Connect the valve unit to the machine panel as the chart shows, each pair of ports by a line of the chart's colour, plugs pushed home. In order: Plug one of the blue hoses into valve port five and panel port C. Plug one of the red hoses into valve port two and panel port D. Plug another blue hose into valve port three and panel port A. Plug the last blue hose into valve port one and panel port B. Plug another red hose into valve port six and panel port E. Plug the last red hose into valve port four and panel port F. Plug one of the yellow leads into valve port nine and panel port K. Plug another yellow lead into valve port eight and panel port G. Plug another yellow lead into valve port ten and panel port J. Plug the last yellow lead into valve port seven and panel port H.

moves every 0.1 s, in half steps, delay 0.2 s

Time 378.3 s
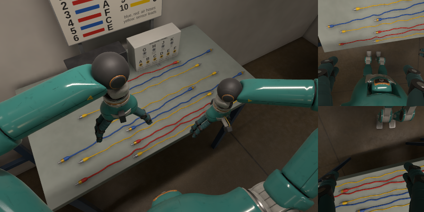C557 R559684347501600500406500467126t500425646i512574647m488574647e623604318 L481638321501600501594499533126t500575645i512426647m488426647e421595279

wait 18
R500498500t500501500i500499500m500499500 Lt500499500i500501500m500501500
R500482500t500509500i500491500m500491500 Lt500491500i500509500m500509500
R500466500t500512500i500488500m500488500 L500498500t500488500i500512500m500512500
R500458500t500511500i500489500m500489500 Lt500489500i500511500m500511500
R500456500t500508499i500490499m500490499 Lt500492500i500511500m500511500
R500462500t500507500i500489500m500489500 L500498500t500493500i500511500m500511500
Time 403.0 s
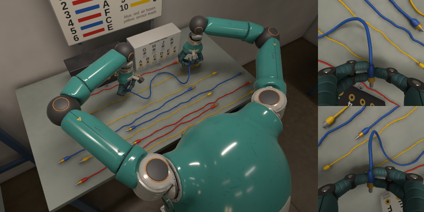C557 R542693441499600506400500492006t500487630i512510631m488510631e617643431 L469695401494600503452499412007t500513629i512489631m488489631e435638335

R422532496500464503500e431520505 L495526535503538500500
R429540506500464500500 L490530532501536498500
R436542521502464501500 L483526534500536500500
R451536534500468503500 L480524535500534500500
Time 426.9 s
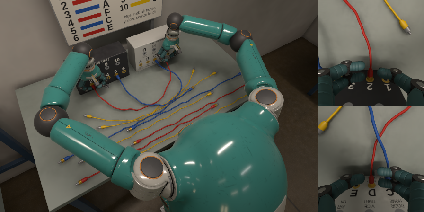C557 R520698455494599509416500446022t500480629i512518631m488519631e596649434 L432697404495600507416500446021t500520629i512482631m488482631e426641326

R588492483498534499500 L532492461498466499500
R588494493497534500500 L534492463498466499500
R589500499497536500500 L534498463498464499500
R588498503498536499500 L534494463500464500500
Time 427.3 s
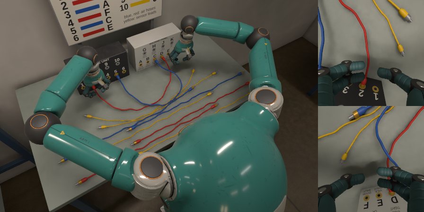C557 R537695448497599510405500470021t500480630i512518631m488519631e613645432 L438695395494600506433501426021t500520629i512482631m488482631e424638319

R588498503498534499500 L535496464501466498500
R588498503498534499500 L537498465501466498500
R588498503500534500500 L537498465498466499500
R590498504500536500500 L536498466498466499500
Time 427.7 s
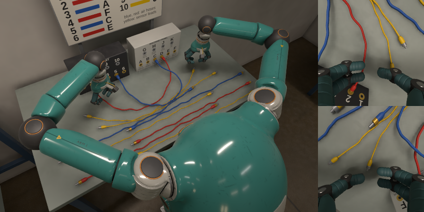C557 R556695448499600510400499497021t500480630i512518631m488519631e631642427 L446694387493600505455501411021t500520629i512482631m488482631e423636315

R588498503498534499500 L537500468500466500500
R588500503498534499500 L539502466500466500500e500486493
R588504503500534500500 L537502468500466500500
R588506503500536500500 L536502466498464499500
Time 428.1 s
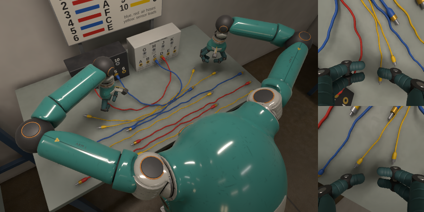C557 R576694449501600509403499524021t500480630i512518631m488519631e646637417 L454694379492600503479501402021t500520629i512482631m488482631e422635313

R587506505500536500500 L536504466498464499500
R587512505500534500500 L539508466500466500500
R588516503499534502500 L537512468500466500500
R585516504500534500500 L536512469501466498500
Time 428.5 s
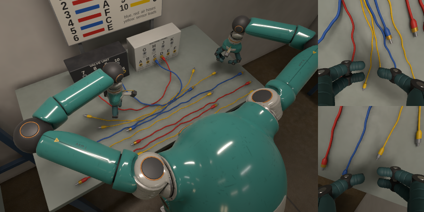C557 R596696450503600508413499549021t500480630i512518631m488519631e657630405 L462694372492600501506501400021t500520629i512482631m488482631e423633312

R578516504500534500500 L536516466501466498500
R567514503500536500500e515488469 L535518468500466500500
R552512502500536500500e512494479 L531518473498464499500
R538510502500532500500 L525516478498468499500
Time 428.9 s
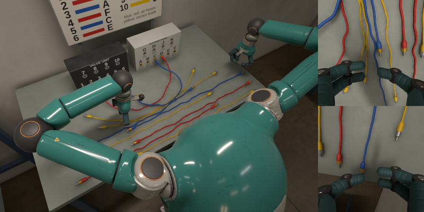C557 R615699451505600507429499570021t500480630i512518631m488519631e662624394 L471697365492600500531502405021t500520629i512482631m488482631e423633312

R520506502500520500500 L514510488500480500500
hold
hold
hold
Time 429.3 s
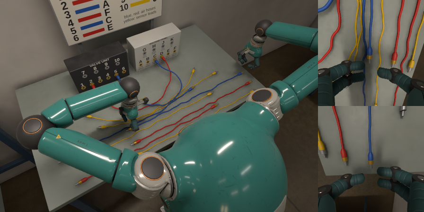C557 R623702451506600505446499584021t500480630i512518631m488519631e664623390 L476701360492600498552502414021t500520629i512482631m488482631e423634315

R500500500 Lt500508501i500492500m500492500
Lt500515503i500484504m500484504
Lt500518509i500476515m500476515
Lt500518515i500484514m500483514
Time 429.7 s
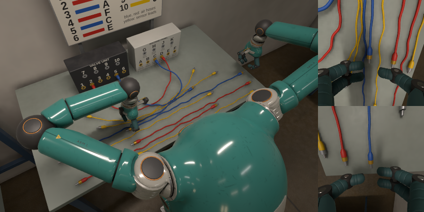C557 R623701451506600505446499584021t500480630i512518631m488519631e664623390 L476700360492600498552502415028t500523630i512478631m488478631e423634314

hold
Li500496504m500496504
Li500497502
Lm500498501
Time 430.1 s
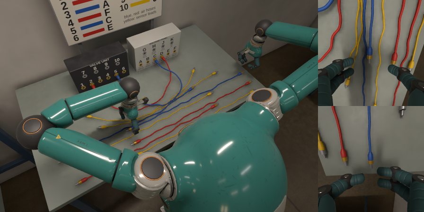C557 R623701451506600505446499584021t500480630i512518631m488519631e664623390 L476700360492600498552502415068t500544644i512459645m488458645e423634314

Lt500501499
hold
Lt500501500
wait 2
R498504499 L522512493496500495500
R497510498 L542524488494500491500
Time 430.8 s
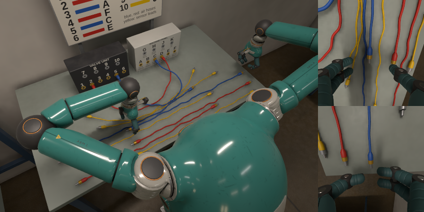C557 R623701451506600505446499584021t500480630i512518631m488519631e664623390 L476700360492600498552502415072t500545645i512456647m488456647e423634314

R497514498 L547532489492500490500
R497514498 L540532492492500490500
R497514498 L526532494494500491500
R497514498 L510532497
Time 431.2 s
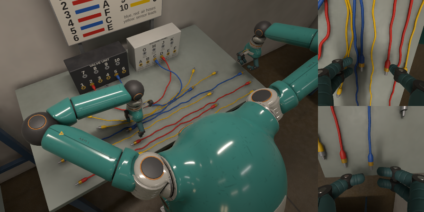C557 R623703451506600505446499584021t500480630i512518631m488519631e664623391 L483705358497600494552496415072t500545645i512456647m488456647e424637319

R495516497 L503528500
R495518497 L502520501
R495518497 L500514500498500499500
R495516497 L498508503m500501501
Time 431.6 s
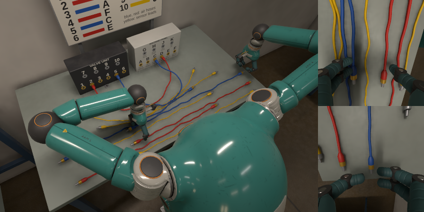C557 R622707450506600505446499584021t500480630i512518631m488519631e663624392 L487711358501600492552493415073t500545645i512456647m488454646e425641322

R496516499 L493508510m500501501
R496516499 L487508518
R496514499 L483506527e500498503
R497512500 L481506531i500496500m500494502
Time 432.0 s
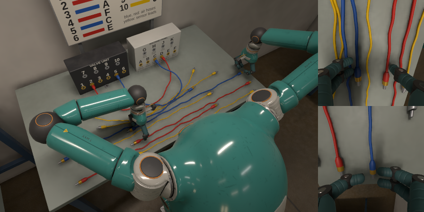C557 R621710450506600505446499584021t500480630i512518631m488519631e663624393 L486712359501600492552493415070t500545645i512457647m488458646e425642322

R497512500 L482506529i500495500m500492502
R497512500 L484506523t500496496i500499494m500498495
R498512499 L490502515t500492491i500508484m500506485
R498510499500498500500 L495494507t500489486i500509485m500507486
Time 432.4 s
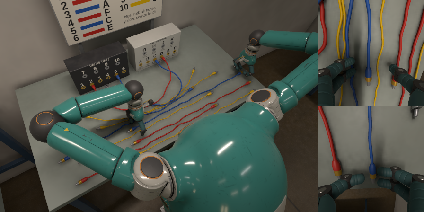C557 R620714449505600505446499584021t500480630i512518631m488519631e662626394 L483712365501600492552492415067t500545645i512460646m488462646e425642323

R498508499 L498482499500500500500t500489488i500510490m500509490
R500508500 L497480498502500501500t500492492i500510497m500510496
R500508500 L495484497502502504500i500510499m500510498
R500508500 L493488493504502505500t500497499m500506500
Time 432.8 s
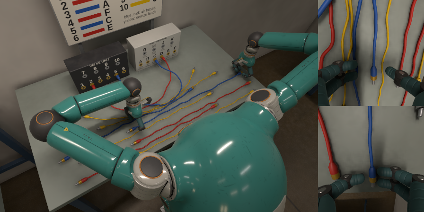C557 R620716449506600505446499584021t500480630i512518631m488519631e662626395 L482711366501600491552492415047t500534633i512469631m488469632e425641323

R500508500 L491492491505500506500t500495500i500505500m500505500
R500508500 L492496494505500506500t500493500i500504500m500504500
R500508500 L495500494504500505500
R500506500 L495502494502500504500t500496500i500502500
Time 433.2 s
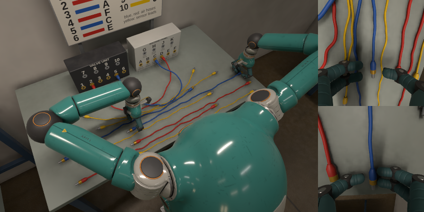C557 R620717449505600505446499584021t500480630i512518631m488519631e662626395 L480708365498600494551496414032t500528629i512479631m488478631e424639321

R500506500 L493500495502500504500t500497500
R500506500 L495500497502500504500t500497500
R500506500 L497500498502500504500t500499499i500503499m500503499
R500504500 L497500498t500498500i500501500m500501500
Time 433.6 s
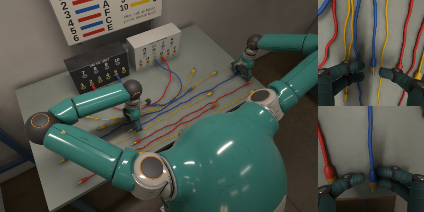C557 R620719449505600505446499584021t500480630i512518631m488519631e662627396 L478708363494600497551501414023t500521630i512481631m488481630e424638320

Lt500497499i500503499m500503499
Lt500499500i500499500m500499500
hold
Ri500500501 Lm500498501
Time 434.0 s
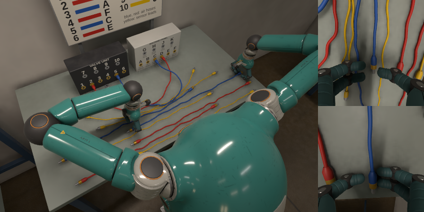C557 R620719449505600505446498584021t500480629i512518630m488519631e662627396 L478708363492600498551502414018t500519629i512483630m488483630e424638319

L503502500
L505516496498494499500
L505530493498490499500
L503532495498490499500
Ri500501502 L504528498
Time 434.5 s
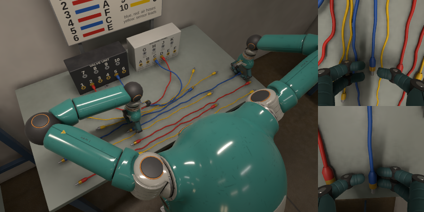C557 R620719449505600505446498584021t500481629i512518630m488519631e662627396 L479710362493600497554501416020t500519629i512482630m488482631e424639320

L502522501
L500518500
L500510500
hold
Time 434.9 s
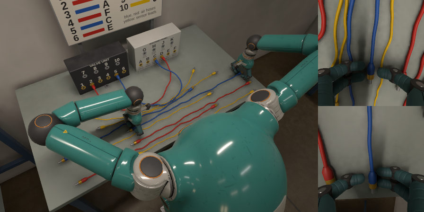C557 R620719449505600505446498584021t500481629i512518630m488519631e662627396 L479716362493600496557500418020t500519629i512482630m488482631e424643321

Ri500502502
hold
Lt500496500i500504500m500504500
R499500502 Lt500495500i500505500m500505500
R498494503t500504500i500497501m500496500 Lm500505500
Rt500505500i500495500m500495500 L500500500500502500500t500497500i500505500m500505500
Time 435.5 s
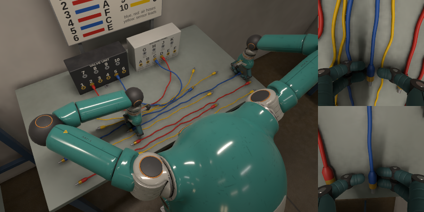C557 R620719449505600506446498584021t500481629i512518630m488519631e662627396 L479717362493600496557500418019t500519629i512483630m488482631e424644321

Ri500494499m500495500 Lt500497500i500505500m500505500
Rt500504500i500494499m500495500 Li500505500m500502500
Rt500503500i500495500m500495500 Lt500502500i500502500m500500499
Rt500498500i500495500m500499500 Lt500497498i500503498m500504498
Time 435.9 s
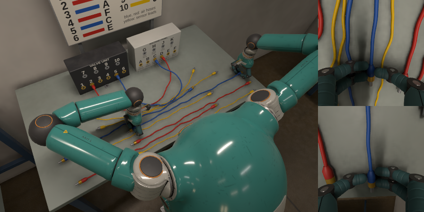C557 R619719450505600505446499584013t500485629i512514631m488515631e662627396 L479717362493600496556500417009t500514629i512488630m488488631e424644321

R500500500500498500500t500501499i500499499m500498499 Lt500493495i500506496m500507496
Rt500506496i500496497m500495497
Rt500510494i500494496m500493496 Lt500492496
Rt500507495i500495497m500495497 Li500506496m500507497
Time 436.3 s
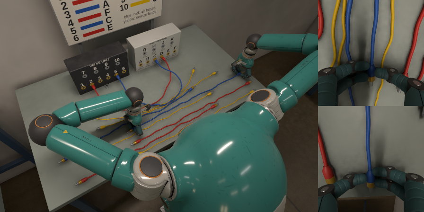C557 R619718450505600505445498583010t500484630i512510631m488512631e662627396 L479717362493600496556500417008t500514629i512490631m488489630e424644321

Rt500508496i500494497m500493497
Li500507496
hold
hold
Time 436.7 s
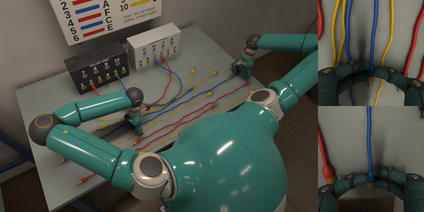C557 R619718450505600505445498583008t500486629i512510630m488512630e662627396 L479717362493600496556500417007t500514629i512489631m488489630e424644321

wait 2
L499500502
L499488502
R500498500 L502474501500502500500
R500484500 L502460501500512500500e502468494
R498468499500496500500 L499452502500524500500
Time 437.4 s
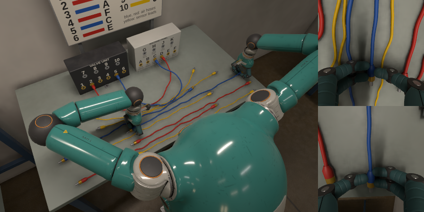C557 R619718450505600505445499583008t500487629i512511631m488512631e662627396 L479716362493600496556500417007t500514629i512489631m488489631e424643321

R494448498500484500500 L495450507500532500500
R483434496500474500500i500493496m500492496 L491452513498532499500
R459426496500468500500 L485452521500532500500
R432428496498466499500 L480456525500532500500
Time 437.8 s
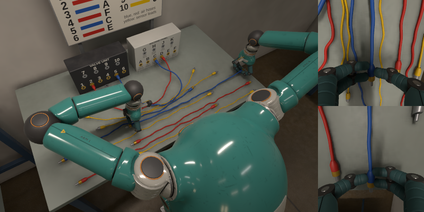C557 R619712450505600506440498580008t500487629i512511631m488512631e663625394 L479706363493600497542501409007t500514629i512489631m488489631e424637320

R412446497498468499500t500509495i500492496 L477464530500532500500
R400462496497468500500t500510494i500491495m500491495 L474468533500532500500
R393472496497466500500t500511494i500490495m500490495 L472472536500532500500
R393478496500468500500 L472476536500532500500
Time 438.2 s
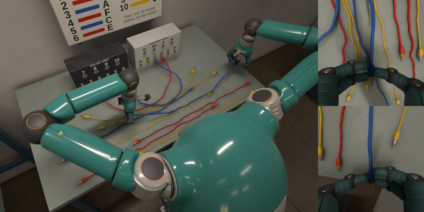C557 R605697449504600507423499563008t500487629i512510631m488512631e661626398 L475696368493600499519500402007t500514629i512489631m488489631e425633318

R391478495500468500500 L471478538500532500500
R393478496500468500500e428528567 L468482539500530500500
R391482495499468502500e420518561 L468486539500532500500
R391484492499468502500e414518557 L467488540500532500500
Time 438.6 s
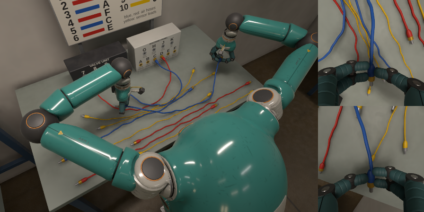C557 R582691448502600507409499542007t500487629i512510631m488512631e649635414 L468691376493600501494500400007t500514629i512489631m488489631e425632319

R392492487500466500500 L465494539502532501500
R392502483500466500500 L465502539502532501500e503504510
R392508480500468500500 L465508539500532500500e505502513
R394516477500468500500 L468518536500532500500
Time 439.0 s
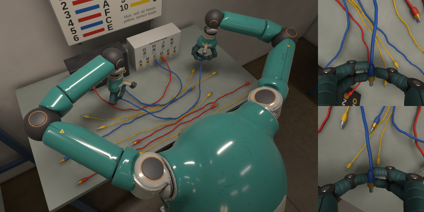C557 R558688445501600507402499518007t500487629i512510631m488512631e630639426 L461688385493600502470500405007t500514629i512489631m488489631e425634321

R397526472500468500500 L470528533500532500500
R399526470499468502500 L471532531502532501500
R399530470499466502500 L473536528500532500500
R399530470500468500500 L475536529501532498500
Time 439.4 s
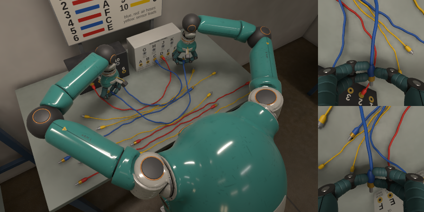C557 R534691440500600507400500493007t500487629i512510631m488512631e609644433 L454692393494600503448500415007t500514629i512489631m488489631e426636323

R397532472500468500500 L475536529501532498500
R400534476500468503500e409514487 L475536532502532501500
R405540492500468503500 L476534534502532501500
R417542510500468500500 L477530536500530500500
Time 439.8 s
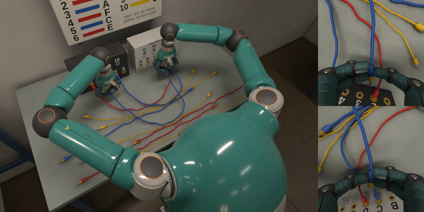C557 R511698433498600506405500468007t500487629i512510631m488512631e587649433 L448700400496600505428500430007t500514629i512489631m488489631e426641326

R438540530500470500500 L476524537500526500500i500508495m500507497
R460530543500476503500 L479516537502520501500
R476518542500486503500 L483510532502512501500
R484508530 L484504526
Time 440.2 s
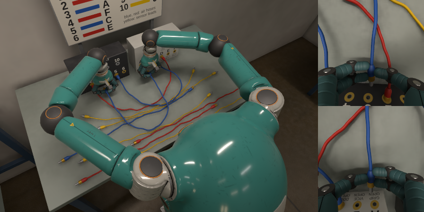C557 R493706435497600505416501446007t500487629i512510631m488512631e570653429 L442706407497600505415500448007t500514629i512489631m488489631e429646331

R489500516
L498498503
hold
hold
